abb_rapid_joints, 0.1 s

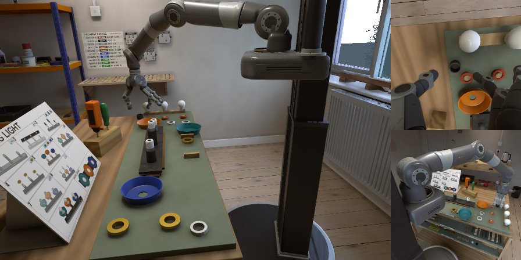R joints 7 76 -25 52 11 67 120, 746 -228 96, -1 0 -100, -98 -19 1, 81, tips 0 -53 176, 30 124 157, 0 51 178, -30 124 157. Torso joints 889. Base. Camera 124 1091 476, 21 -91 -35, -98 -21 -3
MoveAbsJ [7.2,76.0,-25.4,52.2,11.1,67.4,119.6], vmax, fine, tool0;
g_MoveTo 80.8;
Set_thumb [0.0,-53.3,175.5];
Set_index [30.3,124.2,156.9];
Set_middle [0.0,50.8,177.9];
Set_ring [-30.3,124.4,157.3];
Set_torso [888.9];
Set_base [0.0,0.0,0.0];

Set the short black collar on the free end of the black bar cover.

MoveAbsJ [7.0,75.7,-25.4,52.8,11.4,66.6,119.8], vmax, fine, tool0;
g_MoveTo 81.1;
Set_thumb [0.0,-53.5,175.3];
Set_index [30.3,124.3,156.8];
Set_middle [0.0,51.2,177.9];
Set_ring [-30.3,124.4,157.5];
